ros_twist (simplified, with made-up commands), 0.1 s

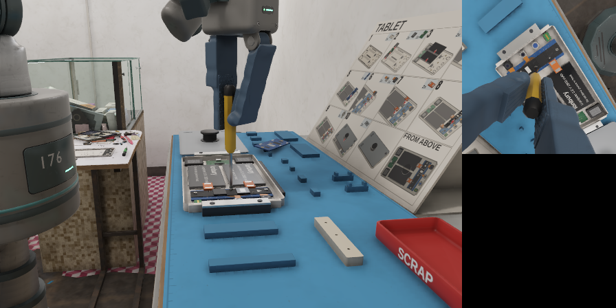R 568 -185 121, 0 0 -100, -85 53 0, 12. Base. Camera 675 -641 203, -21 94 -26, 98 22 0

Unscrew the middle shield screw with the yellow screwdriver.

twist: {linear: {x: -0.002, y: -0.013, z: 0.000}, angular: {x: -0.02, y: -0.01, z: 2.18}}
gripper: {position: 0.003}
cmd_vel: {linear: {x: 0.000, y: 0.000}, angular: {z: 0.00}}
